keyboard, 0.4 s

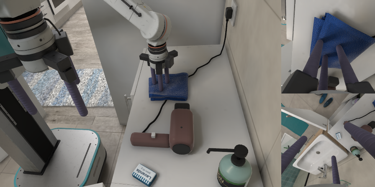R -203 278 325, 0 100 0, 16 0 99, 116. L 11 533 658, 0 100 0, 89 0 46, 45. Camera 563, -9 65 75, 99 13 0

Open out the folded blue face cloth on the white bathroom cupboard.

L> a7 f3 s12 q16
